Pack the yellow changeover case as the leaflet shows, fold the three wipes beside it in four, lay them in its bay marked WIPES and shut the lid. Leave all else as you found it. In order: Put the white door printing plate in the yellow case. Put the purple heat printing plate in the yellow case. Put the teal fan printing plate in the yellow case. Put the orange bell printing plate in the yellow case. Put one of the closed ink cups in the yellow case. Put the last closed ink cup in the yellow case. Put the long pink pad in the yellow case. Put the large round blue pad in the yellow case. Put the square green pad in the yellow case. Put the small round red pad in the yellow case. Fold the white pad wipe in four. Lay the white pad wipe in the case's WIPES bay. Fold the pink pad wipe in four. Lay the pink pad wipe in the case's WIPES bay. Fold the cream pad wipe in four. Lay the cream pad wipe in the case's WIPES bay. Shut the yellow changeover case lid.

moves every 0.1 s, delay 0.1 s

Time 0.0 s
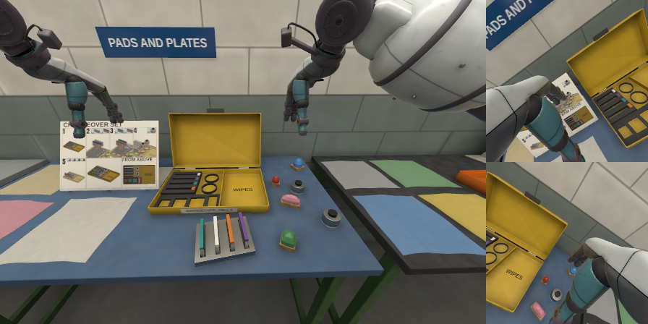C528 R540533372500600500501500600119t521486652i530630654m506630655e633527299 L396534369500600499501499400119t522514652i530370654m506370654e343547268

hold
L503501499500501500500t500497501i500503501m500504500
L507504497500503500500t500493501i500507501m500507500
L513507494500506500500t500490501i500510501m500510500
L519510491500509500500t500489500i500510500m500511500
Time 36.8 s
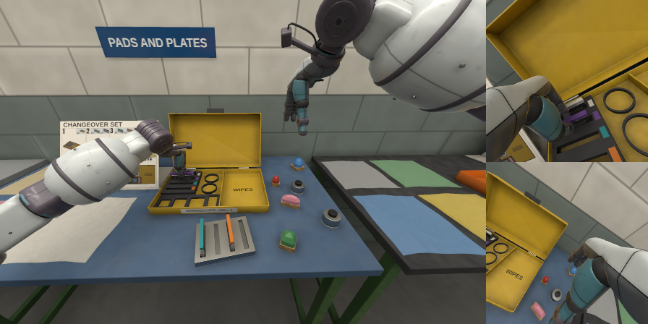C528 R540533372500600500500500600119t521486652i530630654m506630655e633527299 L432599406499600504514504401000t521456652i525431655m509444578e366577291

hold
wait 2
L500499499t502493498i501507498
L500499498t499500500i500501500
L500498498t500501500i500499500
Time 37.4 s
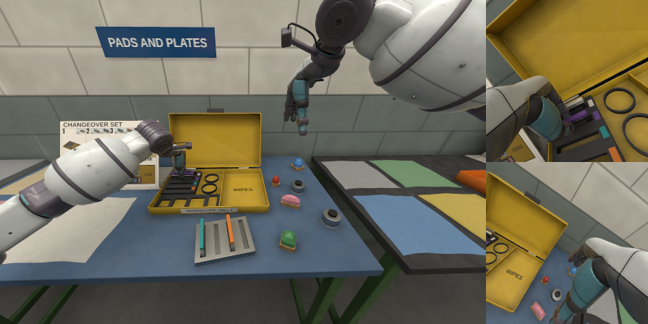C528 R540533372500600500500500600119t521486652i530630654m506630655e633527299 L432599406499600504514504401000t521456652i524431655m509444578e366577290

L500498498
Lt501500500i500499500
L500498499t501501500
L500495499t500502500i499498500
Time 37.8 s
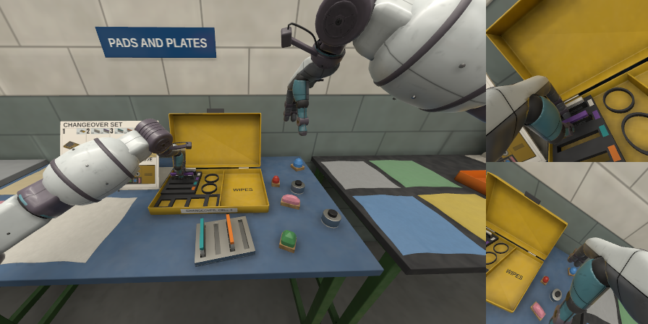C528 R540533372500600500500500600119t521486652i530630654m506630655e633527299 L432599405499600504514504401001t521458653i524429655m509444578e365576290

L500492500i500498499
L500494500i500499499
Lt500499500i500499500m500500501
hold
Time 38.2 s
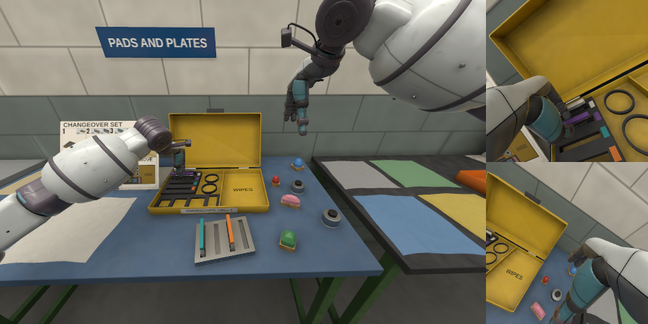C528 R540533372500600500500500600119t521486652i530630654m506630655e633527299 L432596405499600504514504401004t521459653i524427654m509444578e365576291

hold
Li500501500
L500499500
L500494500
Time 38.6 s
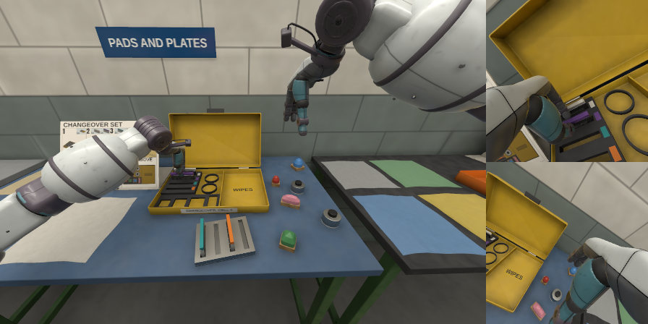C528 R540533372500600500500500600119t521486652i530630654m506630655e633527299 L432596405499600504514504401003t521458653i524426655m509444579e365576291

L501488499500501500500
L502480497i500499500m500501502
L503476494500503500500t500501500i500498500m500500502
L506480486500507500500m500501505
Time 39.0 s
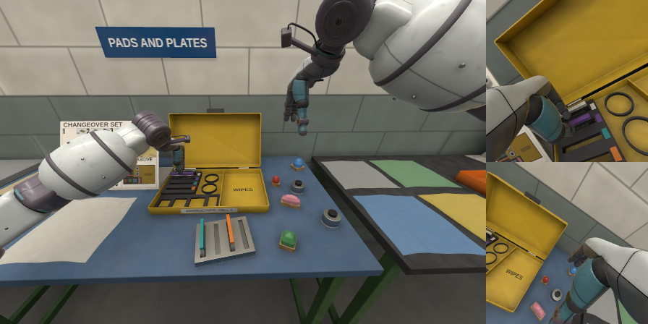C528 R540533372500600500500500600119t521486652i530630654m506630655e633527299 L433590404499600504513504401003t521458653i524427655m509444580e365573292

L510488478499511500500i500498500m500501509
L514495472499515500500m500500506e487496488
L515498470499517500500m500500503e486496486
L516500468499517500500m499500505
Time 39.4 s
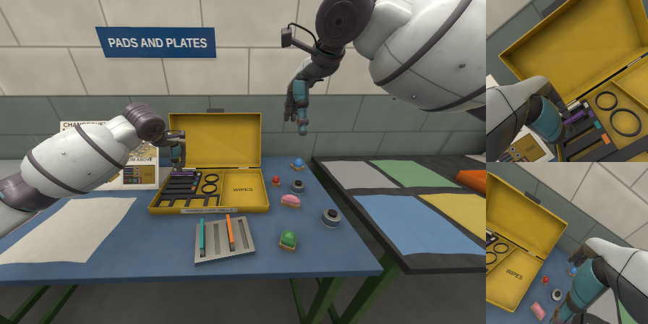C528 R540533372500600500500500600119t521486652i530630654m506630655e633527299 L437586396500600504498504400004t521459653i524424655m509445588e362572289

L516500468499517500500
L516500468499518500500m500501504
L516500468499518500500
L516501468499518500500
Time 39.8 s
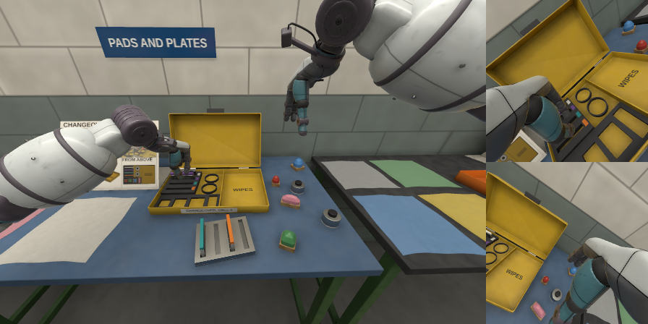C528 R540533372500600500500500600119t521486652i530630654m506630655e633527299 L445585381500600504470504405004t521459653i524424655m508446592e356572281

L516501468498517500500
L517501468498517500500
L517500468498518500500e493497492
L516500468499518500500
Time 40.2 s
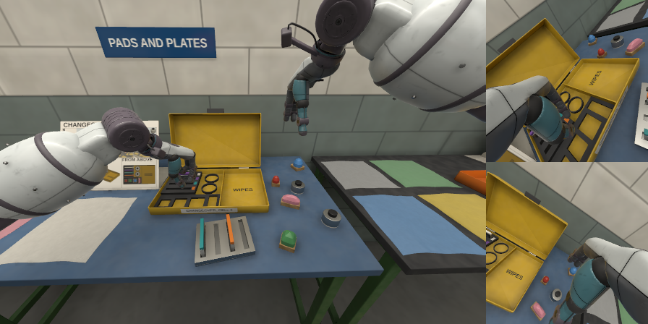C528 R540533372500600500500500600119t521486652i530630654m506630655e633527299 L452585367500600503447502415004t521459653i524424655m509446593e353572278

L516500468499517500500
L516501468498517499500
L516501469498518500500
L517501469498518500500
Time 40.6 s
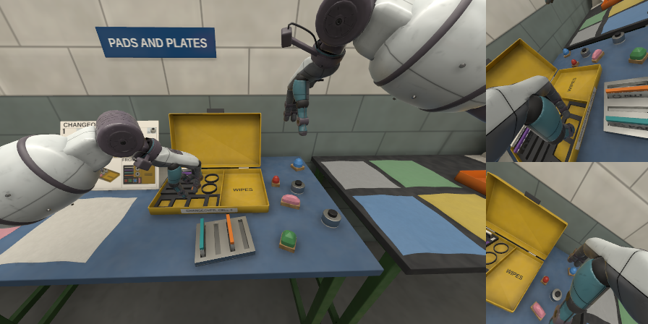C528 R540533372500600500500500600119t521486652i530630654m506630655e633527299 L458585356500600503430502429004t521459653i524424655m509446593e352572276

L517500468498518500500
L516500468499517500500
L516501469499517500500
L516503470498516500500e501501502
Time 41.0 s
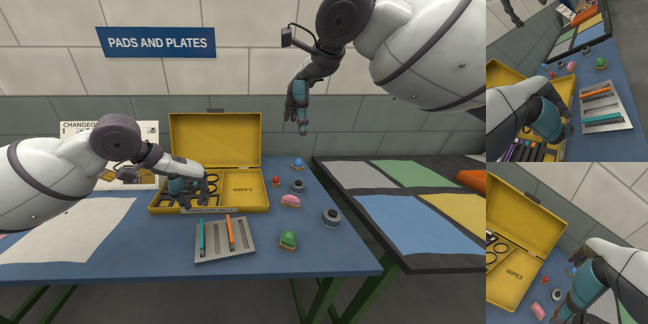C528 R540533372500600500500500600119t521486652i530630654m506630655e633527299 L466585340500600502412501452004t521459653i524424655m509446593e352573275

L514506473498515500500
L510513481499511500500
L506520490499506500500
L502521495
